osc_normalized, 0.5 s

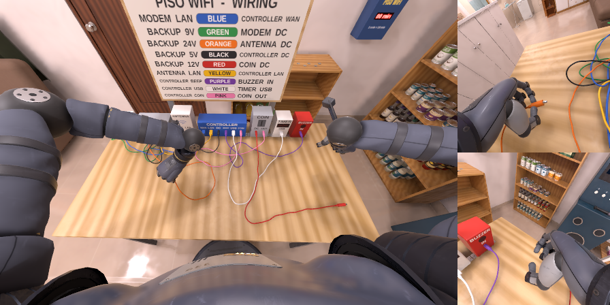R 449 -421 157, 34 4 -94, 10 -99 0, 12, tips 17 28 106, 18 66 108, 7 43 74, -10 40 66, -22 39 60. L 434 185 71, 17 9 -98, 48 -88 0, 0, tips 17 -35 106, 22 -56 108, 6 -45 62, -10 -43 56, -22 -42 51. Base. Head -6 54. Camera 123 -8 618, 58 -6 -81, -11 -99 0

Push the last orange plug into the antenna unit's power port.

[0.000, 0.000, 0.000, 0.000, 0.000, 0.000, 0.74, 0.000, 0.000, 0.000, 0.000, 0.000, 0.000, 0.000, 0.000, 0.000, 0.000, 0.000, 0.000, 0.000, 0.000, 0.000, 0.564, 0.098, 0.043, 0.004, -0.003, -0.580, 1.00, 0.010, -0.005, 0.003, 0.000, 0.000, 0.000, 0.000, 0.000, 0.000, 0.000, 0.000, 0.000, 0.000, 0.000, 0.000, 0.000, 0.000, 0.000, 0.000, 0.000]
